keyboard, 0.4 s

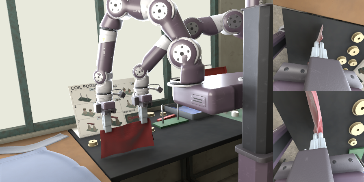R 10 330 1048, 0 100 0, -49 1 87, 2. L -143 330 961, -1 100 0, -50 0 87, 2. Base. Camera 460, -1 18 98, 100 7 0

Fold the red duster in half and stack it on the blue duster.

R> a1 r17 s1 q1 x2 L> r18 w2 q1 x2
